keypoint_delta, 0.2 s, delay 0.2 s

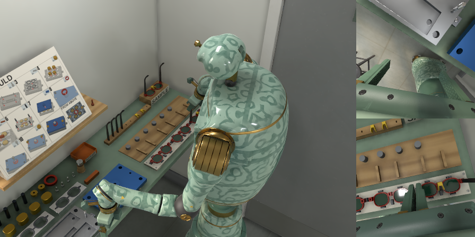R 77 1393 1654, -35 90 24, 56 -1 83, 4. L -238 1411 966, 0 100 0, 26 0 97, 110. Base. Camera 2321, 1 66 75, 100 -1 0

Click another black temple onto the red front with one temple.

R500498502503500501498500494 L499500502501500500501499500 B500500500
